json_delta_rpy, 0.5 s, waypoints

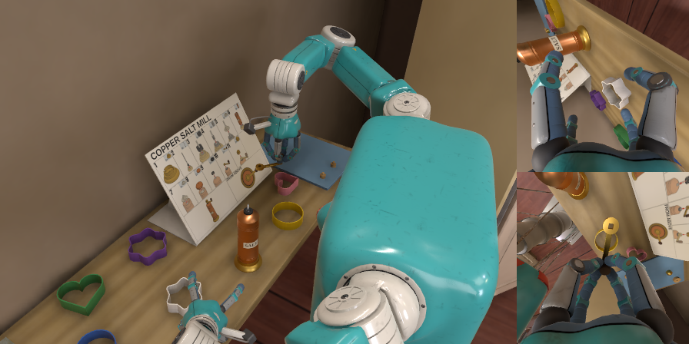R 310 -209 1063, 0 -1 -100, 6 -100 1, 9, tips 0 -9 123, 13 0 123, 0 14 123, -10 0 122. L 338 145 909, 28 -77 -58, -66 28 -69, 105, tips 0 46 122, 73 0 123, 0 -73 123, -51 0 123. Base. Camera 56 627 1697, 28 -74 -62, -93 -36 1

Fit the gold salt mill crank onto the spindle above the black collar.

{"right": {"position": {"x": -6.1, "y": 101.2, "z": -2.4}, "rotation": {"roll": 0.1, "pitch": 0.1, "yaw": 16.1}, "grip": 0.00, "thumb": {"thumb_x": 1.0, "thumb_y": 15.0, "thumb_z": -9.0}, "index": {"index_x": -24.0, "index_y": 1.0, "index_z": -16.0}, "middle": {"middle_x": 2.0, "middle_y": -24.0, "middle_z": -15.0}, "ring": {"ring_x": 20.0, "ring_y": 1.0, "ring_z": -13.0}}, "left": {"position": {"x": -0.2, "y": 0.1, "z": 0.1}, "rotation": {"roll": -0.7, "pitch": 0.5, "yaw": -0.2}, "grip": 0.85, "thumb": {"thumb_x": 0.0, "thumb_y": 0.1, "thumb_z": 0.0}, "ring": {"ring_x": -0.3, "ring_y": 0.0, "ring_z": 0.0}}, "base": {"forward": 0.7, "left": 0.0, "turn_left": 0.0}}
